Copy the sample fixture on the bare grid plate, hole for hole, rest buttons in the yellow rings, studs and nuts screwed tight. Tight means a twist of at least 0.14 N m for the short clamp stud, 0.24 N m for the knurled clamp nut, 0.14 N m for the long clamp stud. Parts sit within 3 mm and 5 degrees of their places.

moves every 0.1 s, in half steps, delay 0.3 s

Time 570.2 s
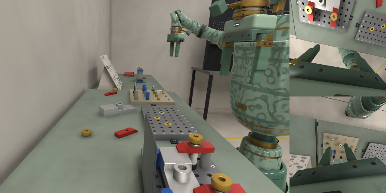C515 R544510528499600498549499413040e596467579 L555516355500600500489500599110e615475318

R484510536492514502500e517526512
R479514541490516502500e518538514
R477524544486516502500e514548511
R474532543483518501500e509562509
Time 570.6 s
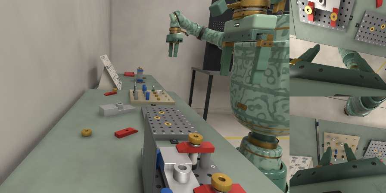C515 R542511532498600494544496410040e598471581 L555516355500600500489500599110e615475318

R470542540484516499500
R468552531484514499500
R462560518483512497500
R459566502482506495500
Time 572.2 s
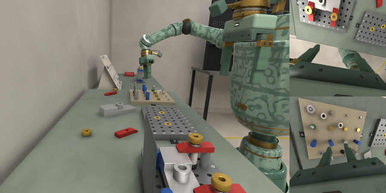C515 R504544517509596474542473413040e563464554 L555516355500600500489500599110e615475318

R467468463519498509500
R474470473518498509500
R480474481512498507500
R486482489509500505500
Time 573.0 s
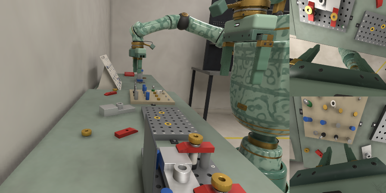C515 R491533500501600499550499413040e553461533 L555516355500600500489500599110e615475318

hold
R500500500
hold
hold
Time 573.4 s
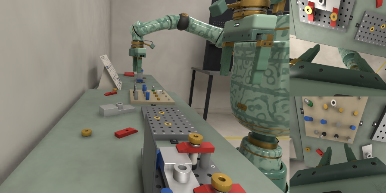C515 R490533500500600501550500413040e553461533 L555516355500600500489500599110e615475318

R529488515e518506547
R557474528e536496576
R580464542
R590460546
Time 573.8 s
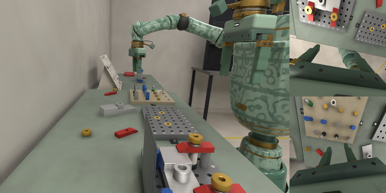C515 R491533500500600501550500413040e553461533 L555516355500600500489500599110e615475318

R595458546499500498500
R596458548
R596460548
R596460548
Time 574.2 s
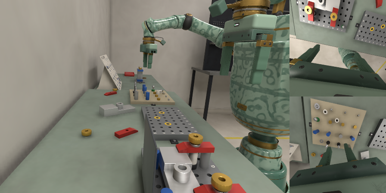C515 R507526509499600501550501413040e563458550 L555516355500600500489500599110e615475318

R593460547
R589462544
R580466538498498496500
R566472533
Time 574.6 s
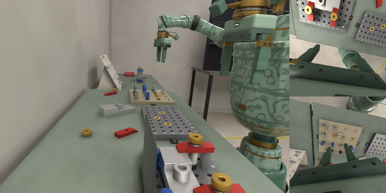C515 R527517519499600500550501413040e579457566 L555516355500600500489500599110e615475318

R547480524501500497500
R529488515
R514494507
hold
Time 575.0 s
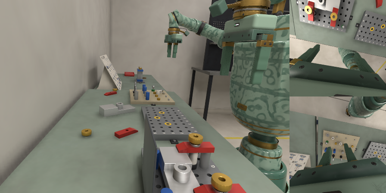C515 R542511527499600499550500413040e594463577 L555516355500600500489500599110e615475318

R503498501
hold
hold
hold
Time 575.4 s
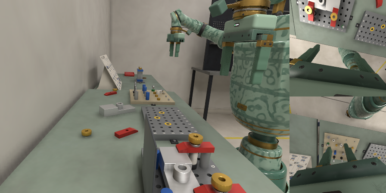C515 R544510529500600500550500413040e596465578 L555516355500600500489500599110e615475318

R495496504499498503500
R492494511497498508500
R486490518496498511500e513514509
R482486522495496513500e516516510
R476484524494496516500e517524512
R473486528493496519500e518536514
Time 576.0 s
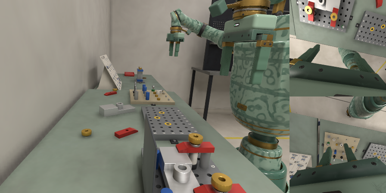C515 R543509530498600499550501414040e597467579 L555516355500600500489500599110e615475318

R472488529491496519500e515542513
R469492528490498520500e513554514
R466504522486500518500e502562508
R461524512480504509500
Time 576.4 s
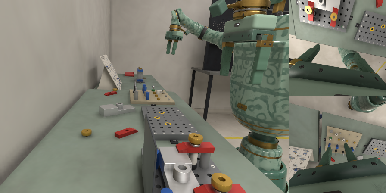C515 R539506535487599495553503415040e600472582 L555516355500600500489500599110e615475318

R458546495474508501500e473582495 Le499500498
R459566473472510491500e460588486
R459574446471510485500
R462576423473508480500e436574464
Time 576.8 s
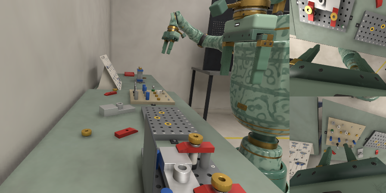C515 R531507540475595484552499415040e601484583 L555516355500600500489500599110e615475318

R463578403477504475500e424564452
R464568386484500475500e418548444
R470558375491498476500e415534436
R474548371498494481500e416520429
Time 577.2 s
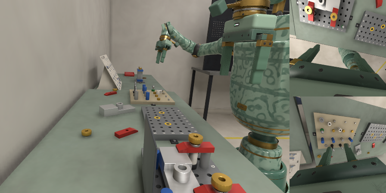C515 R523522530483592465545476414040e591502579 L555516355500600500489500599110e615475318

R480538372504492485500e416502425
R486528376510490489500e421490422
R489522388516492492500e425476420
R492514402521492497500e435468422
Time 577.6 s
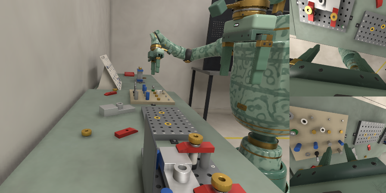C515 R515535506500591458541462417040e573510565 L555516355500600500489500599110e615475318

R492510418525494501500e445462424
R493504433526494503500e454456431
R491500444526496508500e463456436
R489498459525498510500e472456445
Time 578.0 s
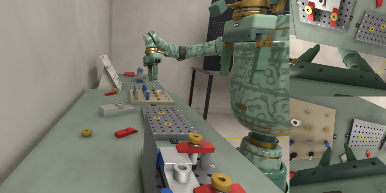C515 R512540482510595469544468416040e557505548 L555516355500600500489500599110e615475318

R488496470520498510500e478458453
R488494479518498509500e484462461
R490494487515500508500e490470469
R493494490512500507500e493478477
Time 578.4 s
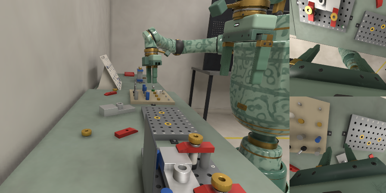C515 R510541469507599487548486413040e548496534 L555516355500600500489500599110e615475318

R496496495e496486486
hold
R500498500501500502500
hold
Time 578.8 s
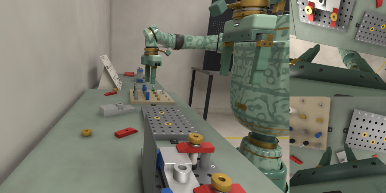C515 R508540466501600499549499413040e546489527 L555516355500600500489500599110e615475318

hold
hold
hold
R489502527
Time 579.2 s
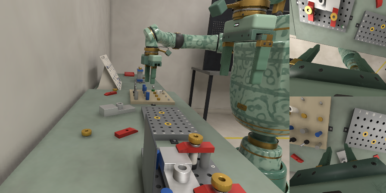C515 R508540466500600500549500413040e546488526 L555516355500600500489500599110e615475318

R475504554497502499500
R463508577
R458510588
R455510596
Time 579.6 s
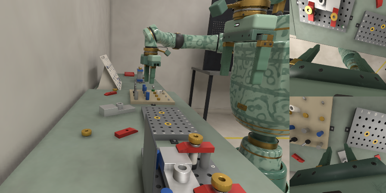C515 R506540469500600500549500413040e546489528 L555516355500600500489500599110e615475318

R455512596500500500500
R458516588498500501500
R462522575
R476530551
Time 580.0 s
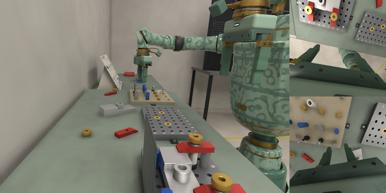C515 R497542488500600499548499412040e549492536 L555516355500600500489500599110e615475318

R489532527500502500500
R496520511
R499508503
hold
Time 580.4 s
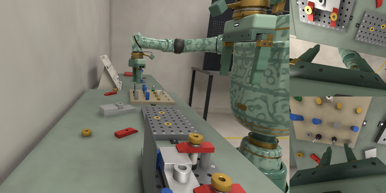C515 R490548501500600498548498412040e551495541 L555516355500600500489500599110e615475318

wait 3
R502498499
R502496499
hold
hold
